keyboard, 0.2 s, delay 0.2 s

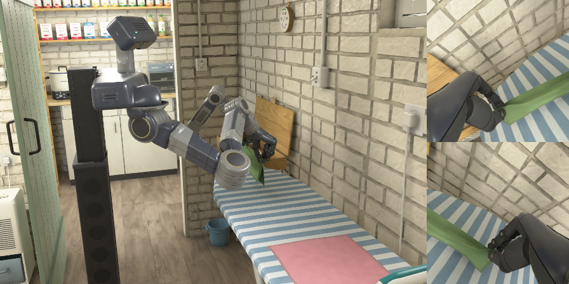R 175 469 1452, -2 100 8, 97 0 24, 0, tips 17 32 124, 24 44 123, 5 42 123, -10 43 56, -22 42 51. L 126 457 1643, 2 99 -10, -97 0 -23, 0, tips 14 -33 123, 18 -46 124, 6 -49 122, -10 -43 56, -22 -42 51. Base. Camera 651, -1 26 96, 100 3 0

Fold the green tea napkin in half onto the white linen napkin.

R> s2 L> s2 B 0 11 0.0
